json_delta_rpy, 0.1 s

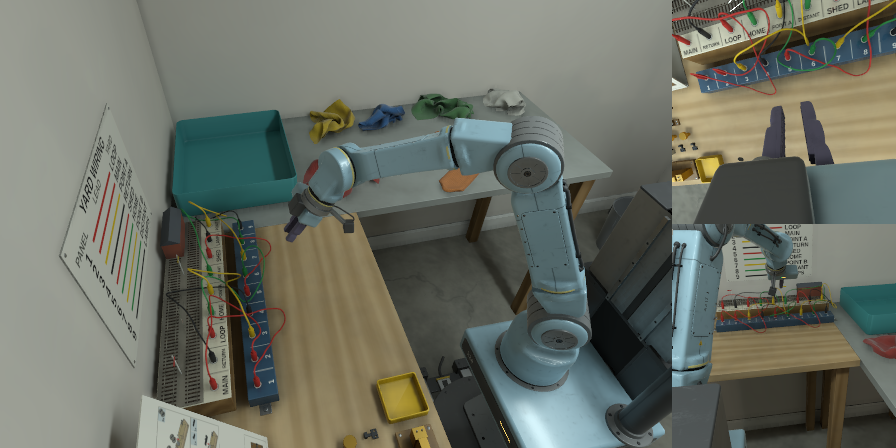R 586 -239 217, 58 2 -81, 3 -100 0, 17. Base. Camera 622 409 865, -15 -71 -69, -98 20 0

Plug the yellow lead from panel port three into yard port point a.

{"done": true}
